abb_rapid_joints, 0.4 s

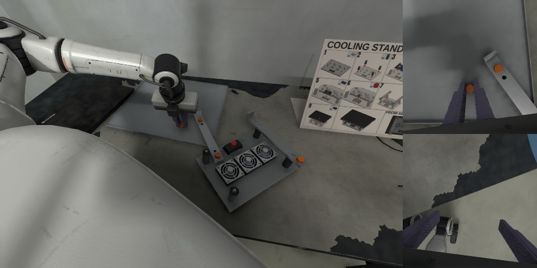R joints -26 132 28 116 -58 71 -140, 392 -295 168, 0 0 -100, 0 -100 0, 128. L joints 100 74 -114 119 -111 73 -101, 435 384 20, 24 15 -96, 51 -86 -1, 16. Torso joints 207. Base. Head 39 49. Camera 131 49 473, 51 41 -75, 62 -78 0
T_ROB_R: MoveAbsJ [-26.3,131.9,27.9,115.6,-57.6,70.7,-140.3], vmax, fine, tool0;
T_ROB_R: g_MoveTo 128.0;
T_ROB_L: MoveAbsJ [100.0,74.3,-113.7,118.5,-110.9,73.1,-101.1], vmax, fine, tool0;
T_ROB_L: g_MoveTo 16.4;
Set_torso [206.7];
Set_base [0.0,0.0,0.0];
Set_head [38.6,48.9];

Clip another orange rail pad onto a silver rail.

T_ROB_L: MoveAbsJ [99.8,74.3,-113.7,118.5,-111.1,72.9,-101.0], vmax, fine, tool0;
T_ROB_L: g_MoveTo 28.4;
Set_head [38.5,48.9];
